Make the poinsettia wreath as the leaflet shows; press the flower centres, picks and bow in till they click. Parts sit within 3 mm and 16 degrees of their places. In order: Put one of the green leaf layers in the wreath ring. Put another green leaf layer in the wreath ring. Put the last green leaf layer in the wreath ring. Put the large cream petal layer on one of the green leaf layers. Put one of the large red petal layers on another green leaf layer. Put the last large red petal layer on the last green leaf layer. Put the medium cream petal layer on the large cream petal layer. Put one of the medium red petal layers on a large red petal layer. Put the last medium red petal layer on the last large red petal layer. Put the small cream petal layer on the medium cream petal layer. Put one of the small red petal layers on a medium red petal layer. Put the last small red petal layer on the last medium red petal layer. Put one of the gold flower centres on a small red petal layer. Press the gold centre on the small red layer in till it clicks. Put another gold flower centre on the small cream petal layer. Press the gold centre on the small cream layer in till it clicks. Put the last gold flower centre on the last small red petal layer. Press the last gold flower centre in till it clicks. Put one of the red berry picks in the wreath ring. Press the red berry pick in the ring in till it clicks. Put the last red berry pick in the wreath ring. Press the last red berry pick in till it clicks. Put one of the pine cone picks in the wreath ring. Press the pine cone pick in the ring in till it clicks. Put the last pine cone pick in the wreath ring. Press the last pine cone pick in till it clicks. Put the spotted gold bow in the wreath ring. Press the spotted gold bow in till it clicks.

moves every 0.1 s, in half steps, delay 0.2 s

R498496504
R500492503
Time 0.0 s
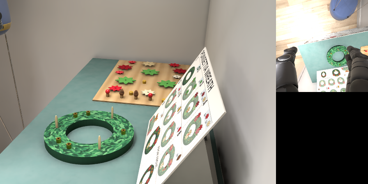C524 R397533413500600500540499592152t500408677i515590678m485590678e296407396

R500478503e500486497
R500466503e501472494
R498466504e501472494
R498482504e501488494
hold
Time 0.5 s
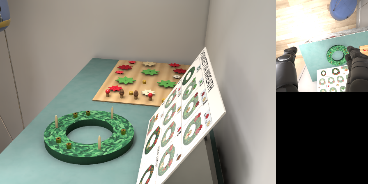C524 R397528413500600501540499592152t500408677i515590678m485590678e296403396

hold
hold
hold
hold
hold
hold
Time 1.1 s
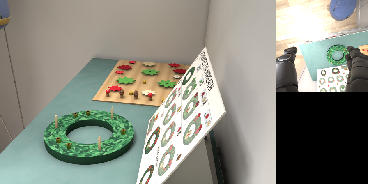C524 R397527413500600501540499592152t500408677i515590678m485590678e296401396

R498496501
R497496500500502500500
R494498499502502499500
R493498497502502499500
R492498496500504497500
R494498495500504497500
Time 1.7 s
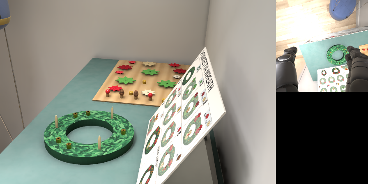C524 R397527412501600501541498591152t500408677i515590678m485590678e295401395

R491500494502504499500e485510493
R490500492503506498500e483510493
R489500491503506498500e479514491
R489500491503506498500e478516489
R488502489503508498500e475518488
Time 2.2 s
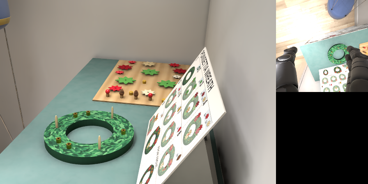C524 R395528410503600503545496589152t500408677i515590678m485590678e290403394

R489502488503508498500e474520487
R488502489505508497500e471522486
R486504490505508497500e469522487
R485504489505508497500e468524486
R486504488505508497500e468526486
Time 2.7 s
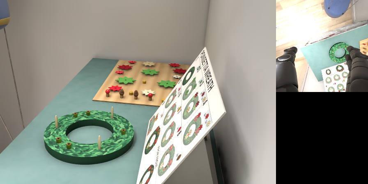C524 R391529406506600507551491585152t500408677i515590678m485590678e283407391

R484508487505508497500e467528484
R484510487507510495500e465532485
R485510489507510495500e462534485
R483512490507510495500e465536485
R484512492509510496500e464536486
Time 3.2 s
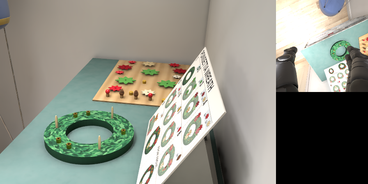C524 R388532402511599513558483580152t500408677i515590678m485590678e274414388

R484514492509510496500e462540485
R485516493508510494500e465544485
R487518495509512496500e464546484
R487520495509512496500e465548485
R488522496511510495500e465552485
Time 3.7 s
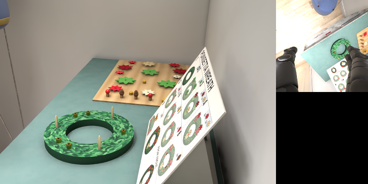C524 R384537399517597520564474572152t500408677i515590678m485590678e264423385

R489524498511510495500e465554485
R491526501511510495500e468556486
R493528505513510494500e469558487
R495528506514510495500e471562486
R497528510514510495500e472568485
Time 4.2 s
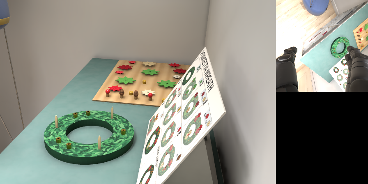C524 R381544398524593528569463562152t500408677i515590678m485590678e254436382

R499532513514510495500e474570487
R502532516514508495500
R504534519515508494500
R509534520515508494500
R513534525515508494500e486574490
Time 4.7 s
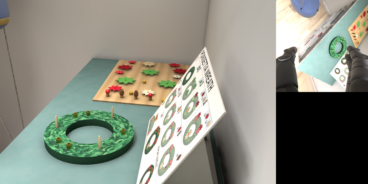C524 R382553401531587538572452550152t500408677i515590678m485590678e247454378

R517534527515506494500e490580490
R521534529515506494500e497578492
R525530529515506494500e500570493
R529526531514504492500e504570495
R533522530514502492500
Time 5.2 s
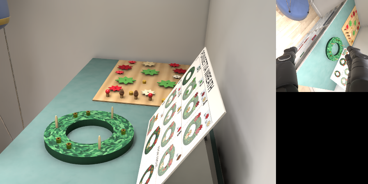C524 R386564407538578549572442537152t500408677i515590678m485590678e244475376

R536522534515502494500
R538520537515502494500e518564497
R540520540514500492500e524556496
R544516545514500492500e531560495
R547516550515498494500e535562497
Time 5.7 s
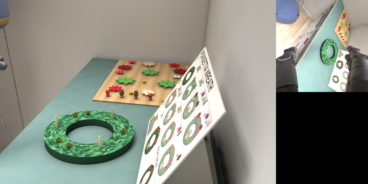C524 R397570416544568559569433526152t500408677i515590678m485590678e248496374

R548514551514498495500e538558498
R551512555513498494500e545558498
R551510559513496494500e549558500
R555506564513494494500e554556501
R557502567514494495500e560554502
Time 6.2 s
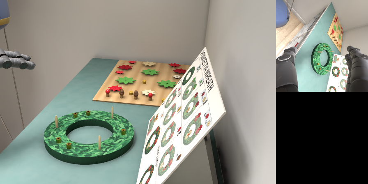C524 R411574430546557569565426519152t500408677i515590678m485590678e259513373

R557500570512494496500e563548502
R556498573511492495500e568544503
R557496577511490495500e571538504
R556494580509490496500e577534505
R556490583509490496500e579532508
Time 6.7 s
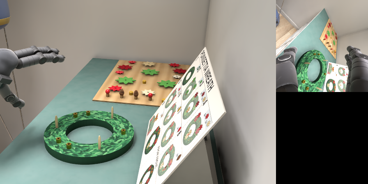C524 R427575449542546578560421514152t500408677i515590678m485590678e277527373

R553488585508490497500e580526510
R551486589508488497500e586520511
R549484590505488497500e587516512
R547482591505488497500e588512514
R546480593503486498500e591504514
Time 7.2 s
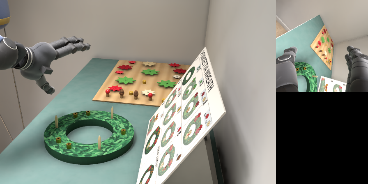C524 R442573472534539586556419514152t500408677i515590678m485590678e300535375

R542480595503486498500e592498516
R540480594500486497500e591494519
R534480591499486498500e591488522
R530478591499486498500e592482523
R528480593498486497500e590476524
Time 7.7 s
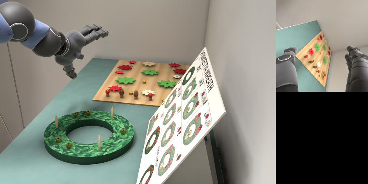C524 R454568497523536591552417520152t500408677i515590678m485590678e326536380

R524482590496486498500e590474527
R522480590494484499500e590468530
R518482588494484499500e588462531
R515484587493486497500e583458532
R511488582492486499500e580456534
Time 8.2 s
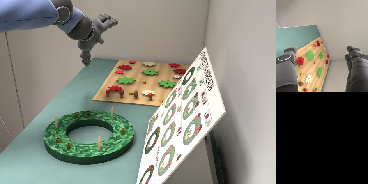C524 R462564521509538592547417530152t500408677i515590678m485590678e352530387

R509488579490486500500e580448537
R508490577489486498500e576446539
R506492571489486498500e570448541
R504494568489488498500e569442542
R502496565486488498500e565440544
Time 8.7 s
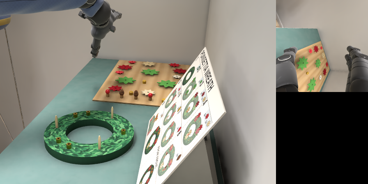C524 R465561543497546589541420543152t500408677i515590678m485590678e375517397

R500500559485488496500e561440545
R500502556485488496500e558436547
R501502550484490499500e557432550
R501502546483490497500e553432551
R502504540485490496500e547430550
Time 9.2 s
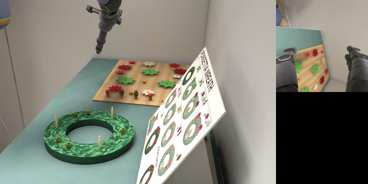C524 R465562559488556582534425557152t500408677i515590678m485590678e393500409

R501506536483490497500e544432555
R502508530482492495500e538434554
R501510529482492495500e536436558
R502506523482492495500e533434557
R504508519482492495500e530434557
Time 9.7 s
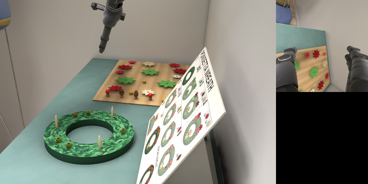C524 R466565568483568571526434570152t500408677i515590678m485590678e406482424

R506510515482494495500e526436558
R506508513482494495500e523442557
R506506508482494495500e519442555
R508506504482496495500e516442555
R508506501481496494500e514440558
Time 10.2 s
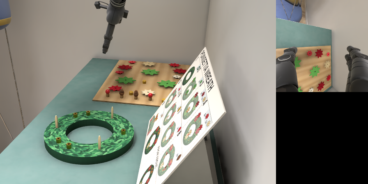C524 R468568571481579558519445581152t500408677i515590678m485590678e414464439

R512506499483496493500e511446554
R512504496484496494500e509448555
R513504494484496494500e508452556
R513502494484496494500e506454554
R513500491484498494500e504454554
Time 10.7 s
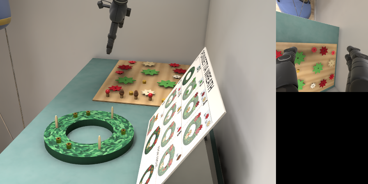C524 R471570570483588544513458590152t500408677i515590678m485590678e417448453

R515498490484498494500e504458554
R515498487484498494500e501464550
R515498487484498494500e500464549
R515496487485498493500e500466549
R515496487485498493500e498468546
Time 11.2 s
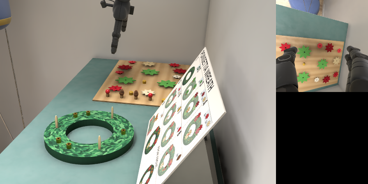C524 R476571566487594530509471595152t500408677i515590678m485590678e418435467

R514494485487498495500e498470546
R514492485487500495500e496472542
R514492485488500494500e497476541
R514492485488500494500e498480538
R514490485489500495500e496480537
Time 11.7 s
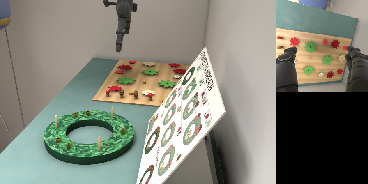C524 R480570561492598518507482598152t500408677i515590678m485590678e417426479

R512490486489500495500e496482537
R514490488491498494500e497484531
R512492489492498496500e497488531
R509490489492500496500e498490528
R508490490492500496500e497492524
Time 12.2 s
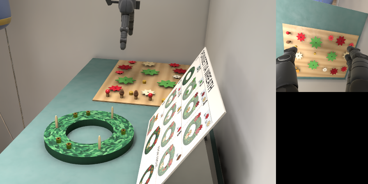C524 R484568556496600509506491599152t500408677i515590678m485590678e415419488

R508490490493500497500e499492523
R507492493493500497500e499494523
R507492493e500496517
R505494494496500498500
R504494495496500498500
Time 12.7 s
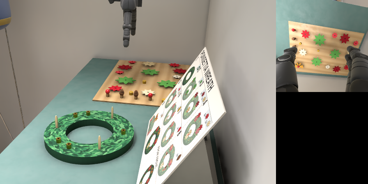C524 R487566553498600503506497600152t500408677i515590678m485590678e413415494

R502494496496500498500
hold
R500496500
hold
hold
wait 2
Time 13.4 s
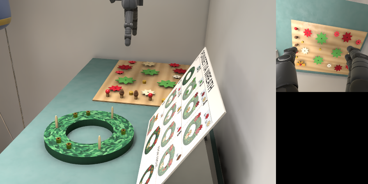C524 R488565551500600500506500600152t500408677i515590678m485590678e413413497

hold
R498496504
hold
R497496502
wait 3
R496498498 B501500501
R493498493499502498500 B502500504
R490498485 B503500507
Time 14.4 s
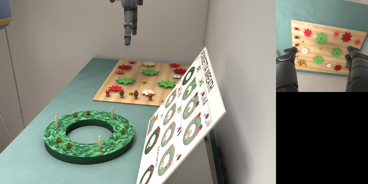C524 R488565552500600500506500600152t500408677i515590678m485590678e412413497

R486498480500504500500 B505500509
R483498475500506500500e496496481 B507500511
R482498471498506501500e493494480 B508501513
R477498467498506501500e495496472 B509501515
R475498464500508500500e492494464 B509500517
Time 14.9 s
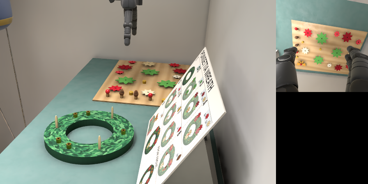C524 R488565551500600500506500600152t500408677i515590678m485590678e415411495

R474498460500508500500e491492463 B510500519
R469496456500508500500e491494460 B512501521
R469496453500508500500e491494455 B513501522
R469500453500508503500e491494455 B513501522
R470498450500510503500e489494456 B513501523
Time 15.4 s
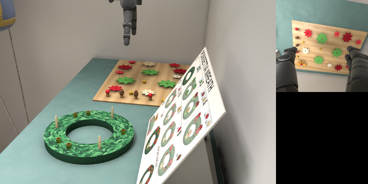C524 R487565551501600500506500600152t500408677i515590678m485590678e422408491

R468496451500510500500e488492455 B513501523
R467498453500510500500e489494456 B513501523
R467498453498508501500 B513501523
R469498456498508501500 B512500522
R473498458500508500500 B511500520
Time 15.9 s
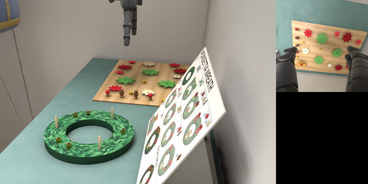C524 R488565550500600501506499600152t500408677i515590678m485590678e432405487

R471498459500508500500 B511501520
R474496462498508501500e491494470 B511501518
R477496467498508501500e493494476 B509500516
R480498472e496498476 B508500514
R480498475500504500500e497500478 B507501512
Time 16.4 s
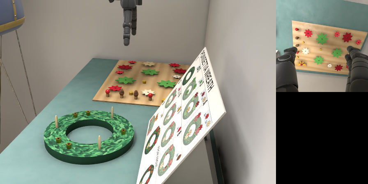C524 R488565550500600500507500600152t500408677i515590678m485590678e440402483

R485498482500504500500e497502482 B505501510
R489498488 B504500507
R493498493498502501500 B503500504
hold
hold
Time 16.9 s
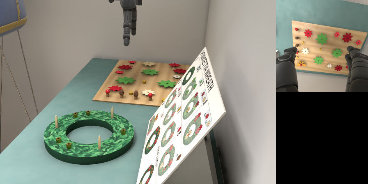C524 R487565550500600500506500600152t500408677i515590678m485590678e445401483

hold
R497494502t500503500i500497500m500497500e505510489
R498490501t500512500i500489500m500488500e507514478
R494490502i500488500e507516475
R489492505t500510499i500489499m500490499e509516479
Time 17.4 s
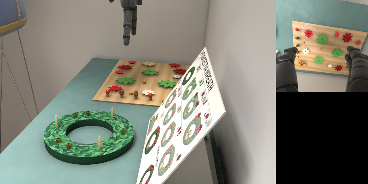C524 R487564550500600500506500600152t500410677i515588678m485588678e446401482

R487500506t500508499i500490499m500490499e513522481
R491508504500502500500t500507500i500489500m500489500e516526481
R493516505t500506500i500488500m500488500e519532482
R492522503t500506500i500487500m500487500e523540484
R494530502499502498500t500507500i500488500m500488500e530554477
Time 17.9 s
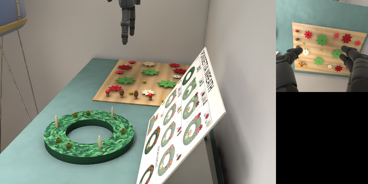C524 R486565551500600500507500600120t500427677i515569678m485569678e448406476

R495536503t500508500i500488500m500488500e534566471
R497546502500504500500t500509500i500488500m500488500e536576472
R495552503t500509500i500488500m500488500e537580476
R495558503499504498500t500509500i500495500m500495500e534570489
R495560503499504498500t500510500i500495500m500495500e527556500
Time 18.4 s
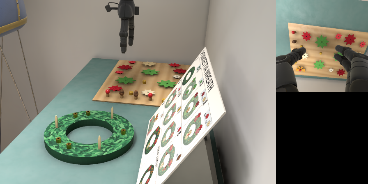C524 R485576551499600500510500600089t500438677i515550678m485550678e455420470

R497558502t500509500e523548508
R497554502500502500500t500505500i500499500m500499500
R497548502500504500500t500506499i500494499m500494499e522560489
R498542501t500503500i500499500m500499500e520570476
R497536500500502497500t500501500e515556482
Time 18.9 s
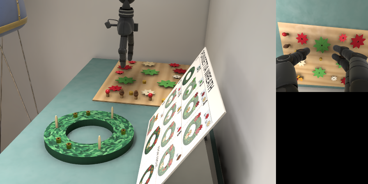C524 R484592551499600500512500599071t500450677i515544678m485544678e463435470

R497528500t500510499i500494499m500494499
R498518504t500503500i500501500m500501500
R496514505500502500500
R497510502
R498508501
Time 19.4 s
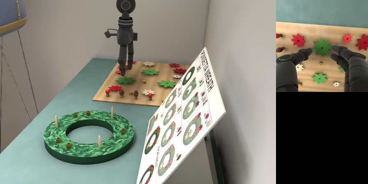C524 R484600551500600500514500599060t500458676i515540677m485540677e466447468

R500504500
R498502501
hold
R498500504
R500500503
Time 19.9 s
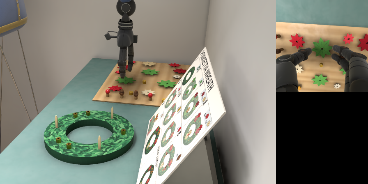C524 R484603551500600500515500599064t500456676i515543678m485543678e467449467

R498500501
hold
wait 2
R500502503
R500506503
R497508502
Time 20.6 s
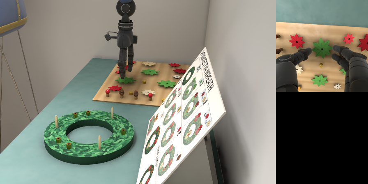C524 R484603551500600500515500599064t500456676i515543678m485543678e467449467

R497508502
R498508501
R498510501
R497510502
R498510504
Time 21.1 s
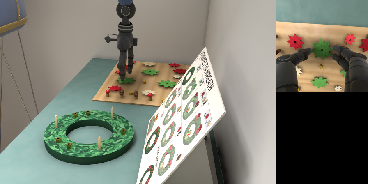C524 R484606551500600500515500599064t500456676i515543678m485543678e468452468

R500508503e503506508
R498508501
R498508501
R498508501
R500506503
